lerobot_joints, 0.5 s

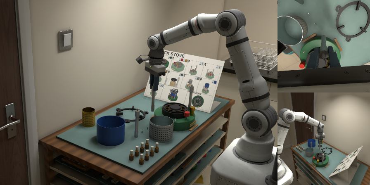R joints 5 21 97 0 62 -69, 583 -45 213, 0 0 -100, 90 -43 0, 21. Torso joints 508. Base. Camera -226 1359 815, 50 -79 -36, -83 -55 5
{"j1.pos": 4.9, "j2.pos": 21.2, "j3.pos": 96.9, "j4.pos": -0.1, "j5.pos": 61.7, "j6.pos": -69.3, "grip.pos": 19, "t1.pos": 507.9, "forward.pos": 0.0, "left.pos": 0.0, "turn_left.pos": 0.0}

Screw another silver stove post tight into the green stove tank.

{"j1.pos": 11.3, "j2.pos": 23.2, "j3.pos": 93.3, "j4.pos": -0.1, "j5.pos": 63.3, "j6.pos": -128.7, "grip.pos": 11, "t1.pos": 507.9, "forward.pos": 0.0, "left.pos": 0.0, "turn_left.pos": 0.0}
